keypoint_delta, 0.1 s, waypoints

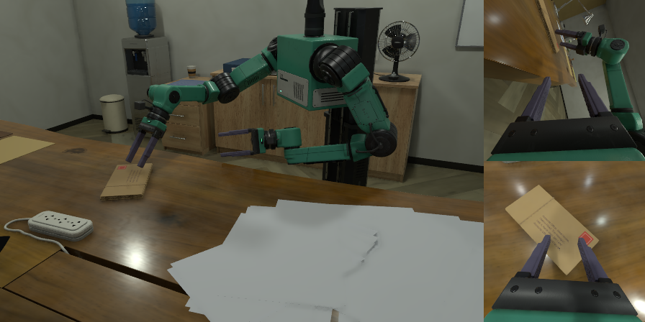R -336 442 1090, -43 77 -47, -72 2 69, 56. L -72 433 1196, -99 6 -10, -8 -98 21, 56. Camera 485, -1 38 92, 100 2 0

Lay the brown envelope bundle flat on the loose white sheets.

R492500458496505507501504512 L502556552507484475496488503
